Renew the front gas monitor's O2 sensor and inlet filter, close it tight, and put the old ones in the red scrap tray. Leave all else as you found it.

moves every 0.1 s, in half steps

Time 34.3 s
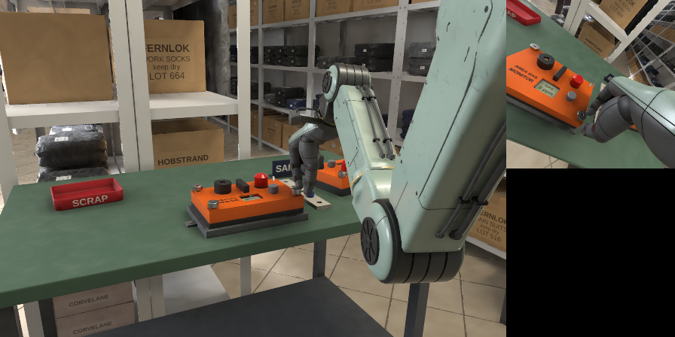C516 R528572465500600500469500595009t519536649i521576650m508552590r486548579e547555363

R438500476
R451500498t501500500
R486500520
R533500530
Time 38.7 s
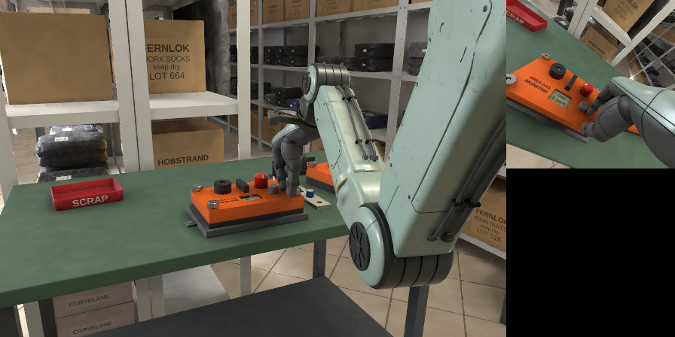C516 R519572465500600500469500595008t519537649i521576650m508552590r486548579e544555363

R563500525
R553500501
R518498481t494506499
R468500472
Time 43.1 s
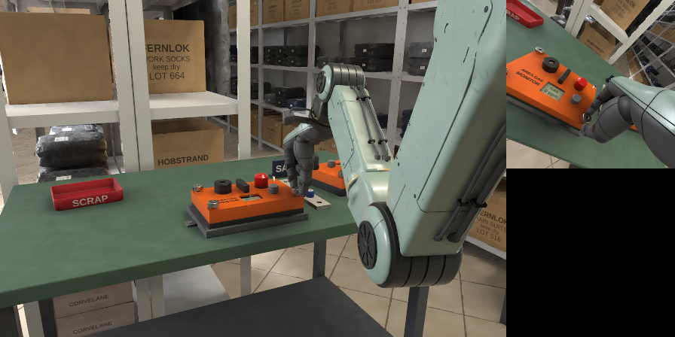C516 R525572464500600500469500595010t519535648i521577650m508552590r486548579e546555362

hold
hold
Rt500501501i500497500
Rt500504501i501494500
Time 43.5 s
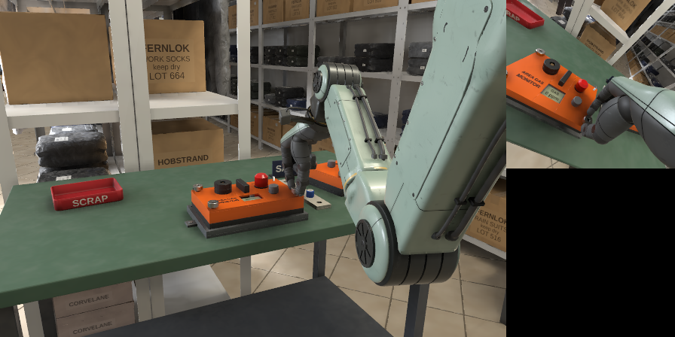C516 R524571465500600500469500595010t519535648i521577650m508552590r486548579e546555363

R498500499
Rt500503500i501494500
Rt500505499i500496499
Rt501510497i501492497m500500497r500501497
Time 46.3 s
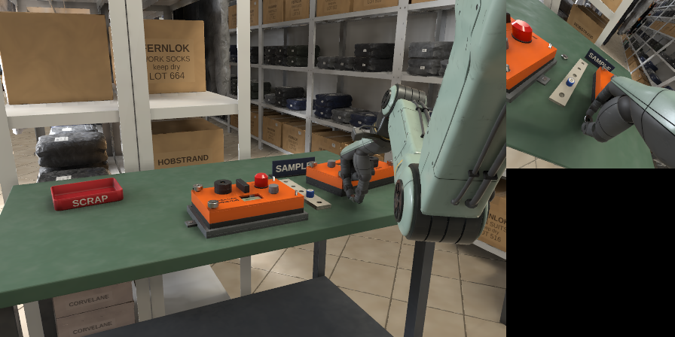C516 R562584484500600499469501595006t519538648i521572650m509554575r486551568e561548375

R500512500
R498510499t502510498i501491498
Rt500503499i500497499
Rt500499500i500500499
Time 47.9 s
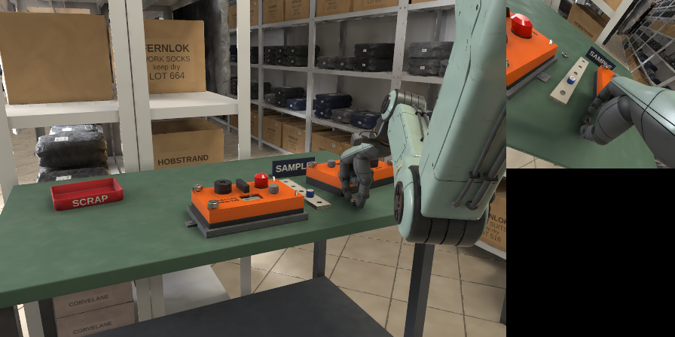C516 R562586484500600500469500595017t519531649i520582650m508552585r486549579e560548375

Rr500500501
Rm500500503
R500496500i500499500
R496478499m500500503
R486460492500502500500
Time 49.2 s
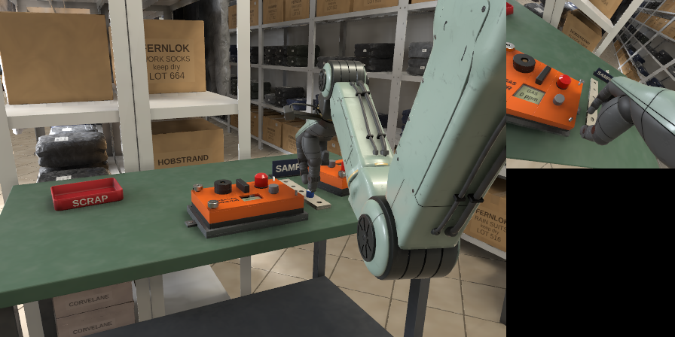C516 R529569468501600501486499599016t519531649i520581650m508552590r486549580e545554364

R415474460497514501500
R414480460498514499500
R413486458500512500500
R413490458499512502500
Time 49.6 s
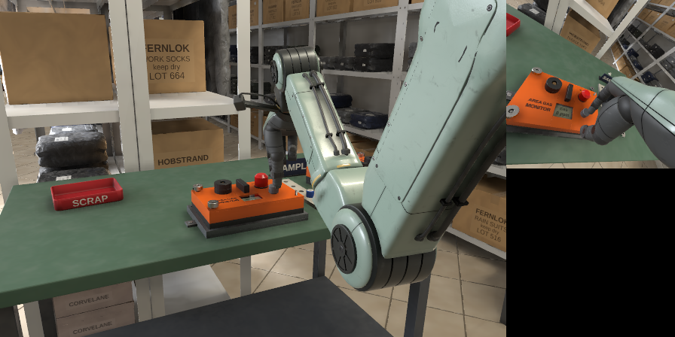C516 R510564459501600500497500600016t519531649i520581650m508552590r486549580e537555361

R413490460497512501500
R415490460500512500500
R420492463500512500500
R431494467498510499500
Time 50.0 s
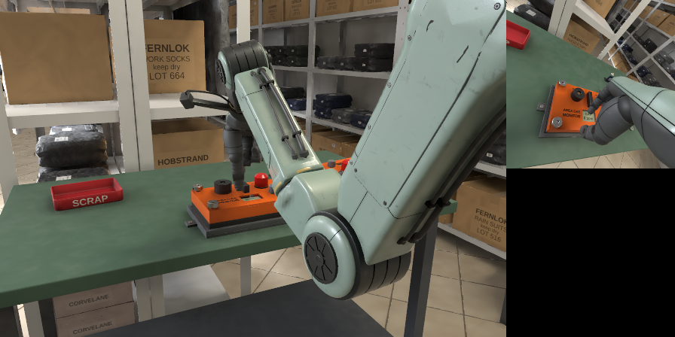C516 R491562450500600500507500600016t519531649i520581650m508552590r486549580e528555358

R442494473498508499500
R455496478499508502500
R476498489
hold
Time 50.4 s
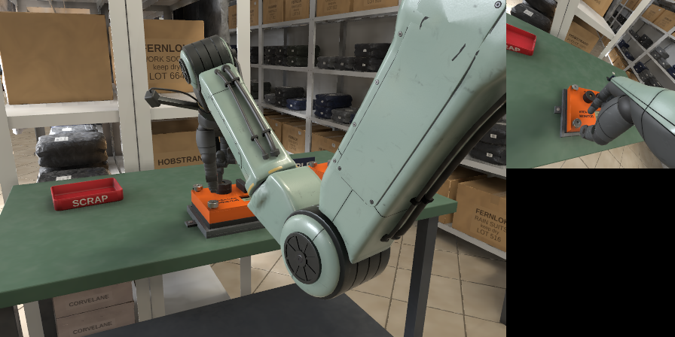C516 R481562445500600500512500599016t519531649i520581650m508552590r486549580e523554357

R500500500
hold
hold
hold
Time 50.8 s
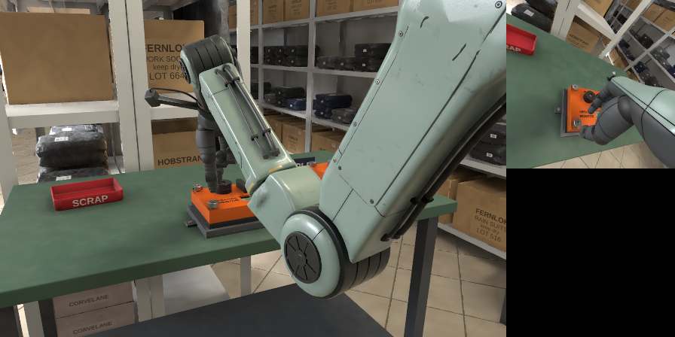C516 R481562445500600500512500599016t519531649i520581650m508552590r486549580e523553357

hold
R494524500
R489546500
R492544499
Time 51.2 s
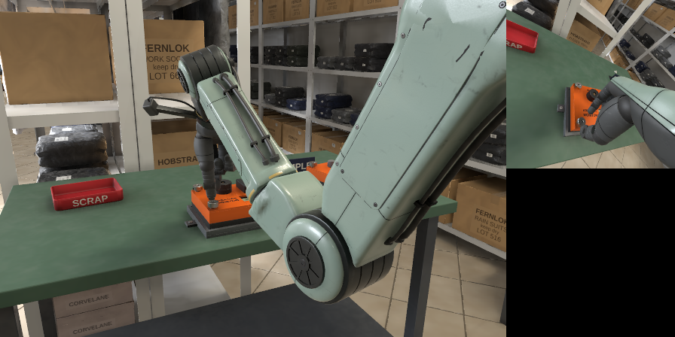C516 R480567445500600499512501599016t519531649i520581650m508552590r486549580e524554356

R498532499
R500522500
R500512500
R500504500
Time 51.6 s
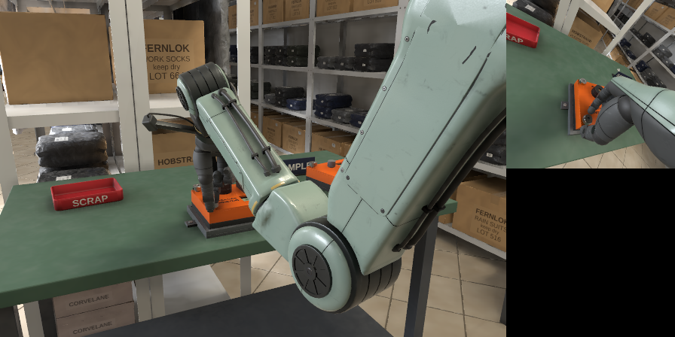C516 R480572445500600500512500599016t519531649i520581650m508552590r486549580e525555354

hold
Rt500502500i500498500
Rt500505500i501494500
Rt500505500
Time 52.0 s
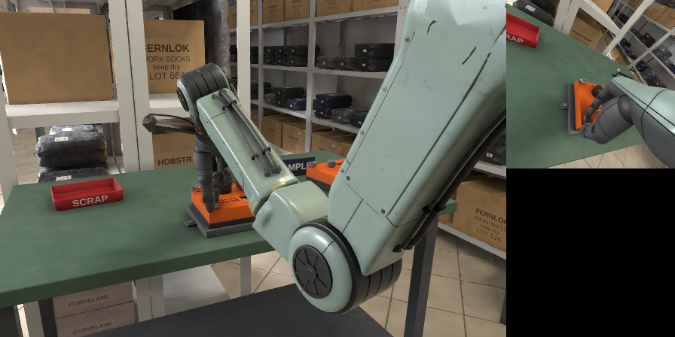C516 R479572445500600500512500599011t520534649i521578650m508552590r486549580e525555354

Rt500505500i501494500
Rt500504500i500499500
Rt500504500
Rt500500499i500497499
Rt501510497i502486496m500500498r500500498
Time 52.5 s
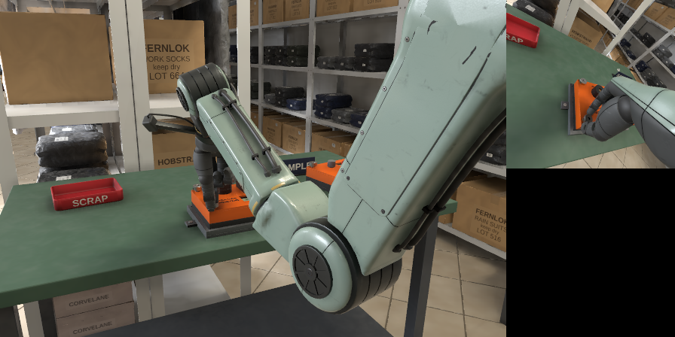C516 R479572445500600500512500599007t520538649i521576651m508552590r486549580e525555354

Rt502520493i504476492m500499496r500500496
Rt502527490i505470488
R501500498500494500500m500500496r500500496
R501500498500468500500t504526490m500500496r500500497
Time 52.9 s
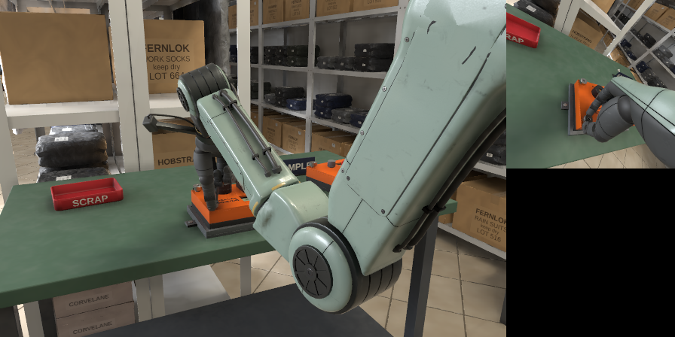C516 R479572445500600500510500599003t518540648i522573650m508551586r486549575e526556354

R501500498500440500500m500500496r500500497
R503500499500426500500m500500496r500501497
R502500501500424500500m500500496r500501497
R500500500500424500500
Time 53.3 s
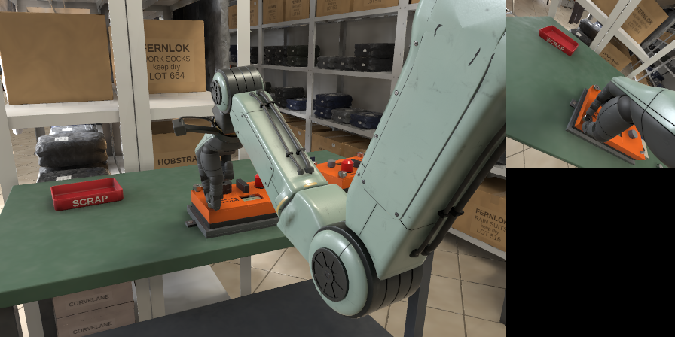C516 R479572445501600500460500592003t518540648i522573650m508552580r486550571e532557354

R500500500499444502500t505526490m500500497r500501497
R502500501499476502500
Rt506526490m500501498r500501498
hold
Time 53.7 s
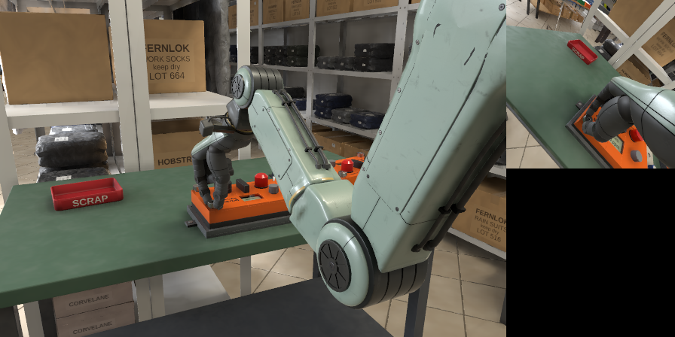C516 R480572445500600500438500579003t518540648i522573650m508552577r486551568e533556356

Rt505525491i504474490m500501499r500501499
Rt503512496i502487496
Rt499500500i501500500m500499501r500500501
R494500489t500499500i501500500m500499501r500499501
R485500473i500501500
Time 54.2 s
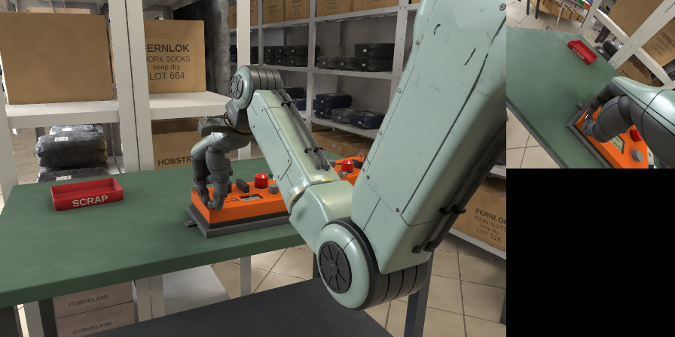C516 R479572444500600500439500579006t518539648i522575650m508552577r486551569e533557356

R478500479t501500500
R477498504t500499500m500500501r500500501
R501498530t500498501i499501500m500500502r500498505
R540500547t501498501m500500508r500499506
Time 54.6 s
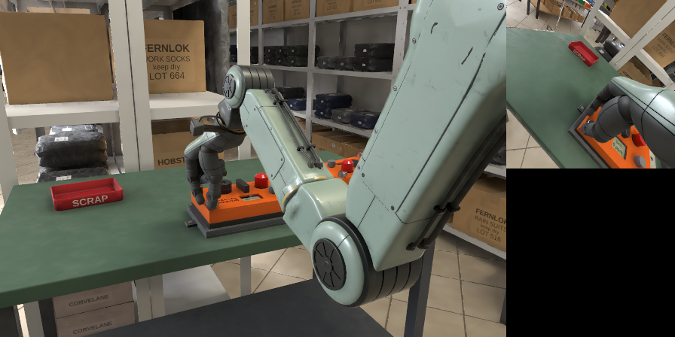C516 R477572446501600500438501579009t522535649i521575650m508552579r486549572e532556357

R552500531r500499507
R540500503t496505499
R502500473t499502499m500500503r500499503
R460500454m500500503r500499502
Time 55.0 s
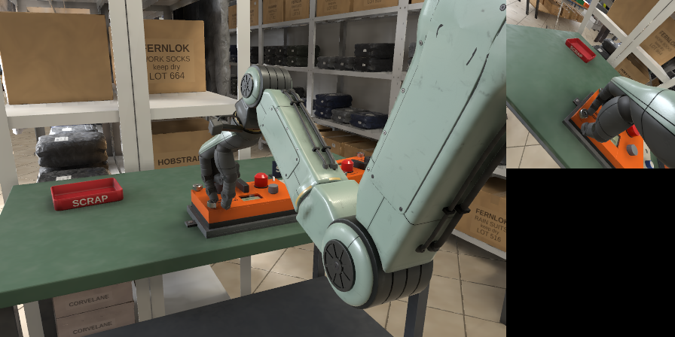C516 R482572445500600500439500579009t519537649i520579651m508552586r486548577e535557356

R447500466r500500502
R461502496m499501502
R500500528
R542500546
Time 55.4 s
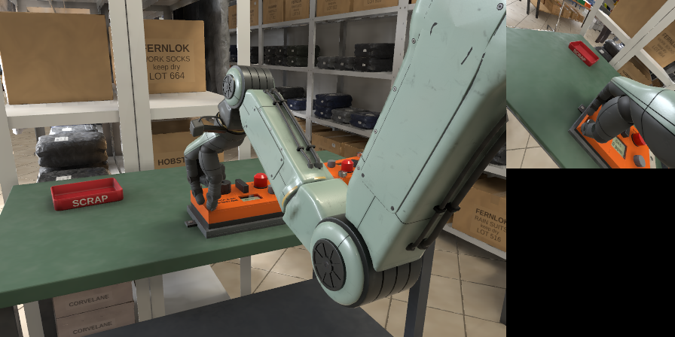C516 R477572446501600500438501579010t522535649i521576650m508552589r486549579e532556356

R552500533m500500501
R538498502
R501500470
R460500454r500500501
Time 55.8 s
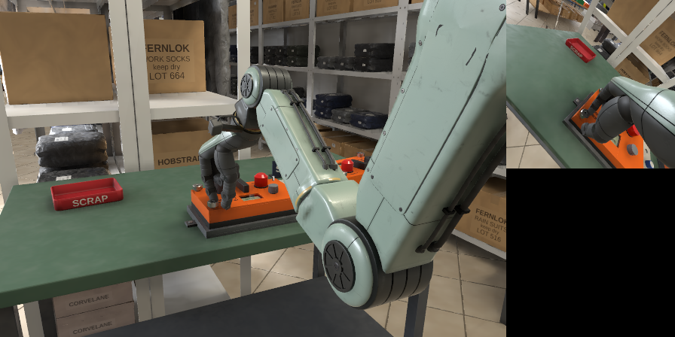C516 R482572445500600500439500579010t519536648i520579651m508552590r486549579e535557356

R448500469
R460502497i501494499
R498498527
R540498546i500499500
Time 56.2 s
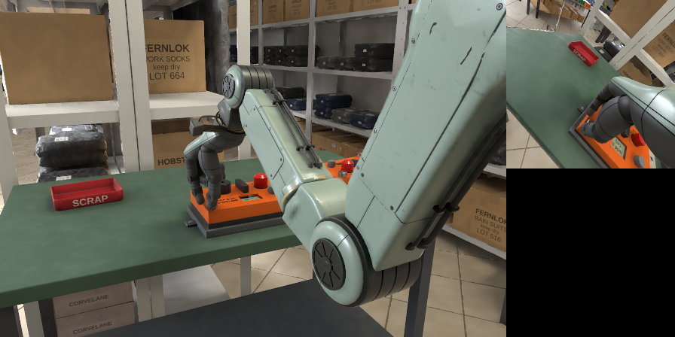C516 R477572446501600500438501579010t522535649i521575650m508552590r486549580e532556357

R552500531i500501500
R540500503
R500500472t499502500
R460500454
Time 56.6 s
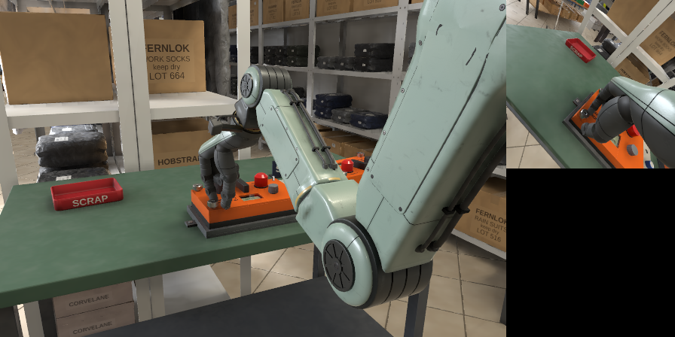C516 R482572445500600500439500579010t519537648i520579651m508552590r486549580e535557356

R448500467
R463502496i500495499
R500500528
R540500546i500499500
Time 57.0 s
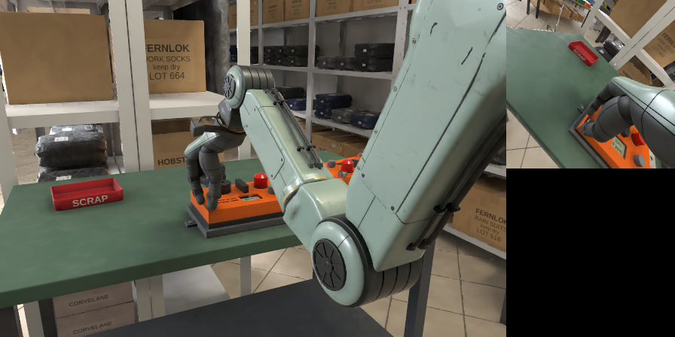C516 R477572446501600500438501579010t522535649i521576650m508552590r486549580e532556356

R552498533
R538498502
R500500472
R460500454
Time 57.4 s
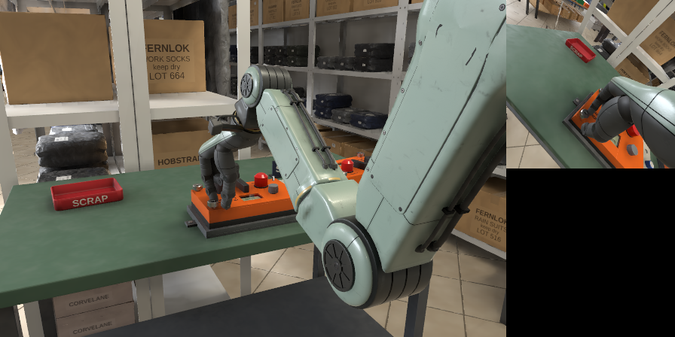C516 R482572445500600500439500579010t519537649i520579651m508552590r486549580e535557356

R448500467
R463502496
R498500527
R540500546
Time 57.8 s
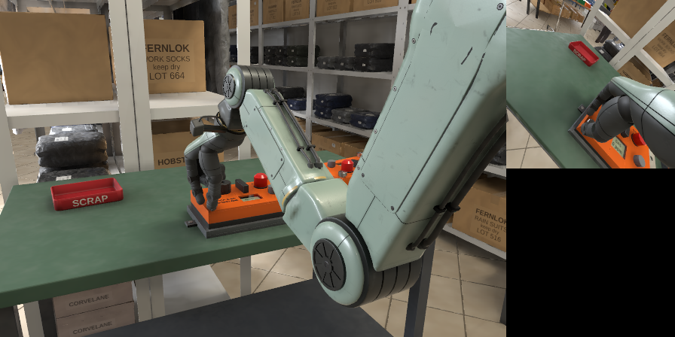C516 R477572446501600500438501579010t522535649i521576650m508552590r486549580e532556356

R552498533
R538498502
R500500472
R460500454
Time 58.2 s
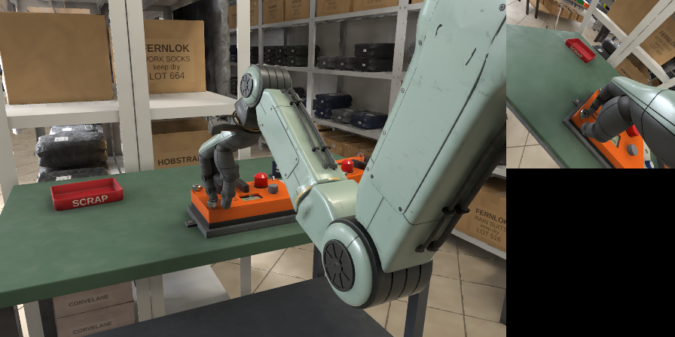C516 R482572445500600500439500579010t519537649i520579651m508552590r486549580e535557356

R448500467
R463502496
R500498528
R540500546
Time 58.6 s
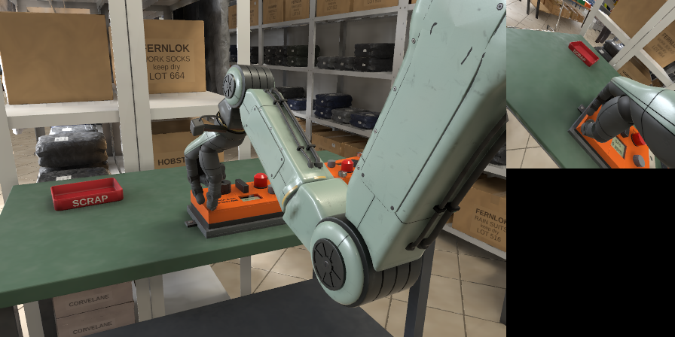C516 R477572446501600500438501579010t522535649i521576650m508552590r486549580e532556357

R552500533
R538498502
R500500472
R460500454
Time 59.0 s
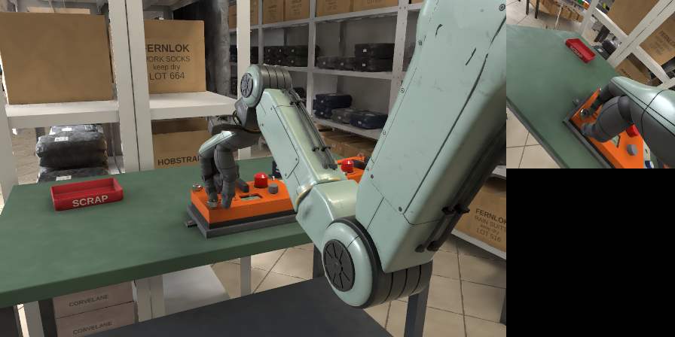C516 R482572445500600500439500579010t519537649i520579651m508552590r486549580e535557356

R448500467
R463502496
R498500527
R540500546
